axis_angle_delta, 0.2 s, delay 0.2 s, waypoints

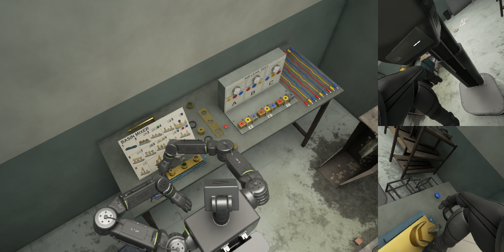R 515 56 75, 0 0 -100, -31 95 0, 62, tips 6 1 104, 20 76 105, 5 76 105, -8 34 56, -18 33 50. L 263 101 219, 1 0 -100, 89 45 1, 78, tips 12 7 104, 18 -82 106, 4 -85 105, -10 -85 102, -24 -85 87. Base. Camera -189 192 1692, 48 -22 -85, -53 -85 -8

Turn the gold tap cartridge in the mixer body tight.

right position: -2.0 -0.8 0.0; rotation: 0.13 0.01 0.99 1.3; gripper: 6.5; thumb: 0.8 -0.2 0.0; index: 0.0 0.0 0.0; middle: 0.0 0.0 0.0; little: -0.1 0.0 0.0
left position: -0.1 -0.1 0.0; rotation: 0.80 0.41 -0.43 0.3; gripper: 7.8; thumb: 0.1 0.1 0.0; index: 0.0 -0.3 -0.1; middle: 0.0 0.0 0.0; ring: 0.0 0.0 0.0; little: 0.0 0.0 0.0
base: -0.1 0.0 0.0
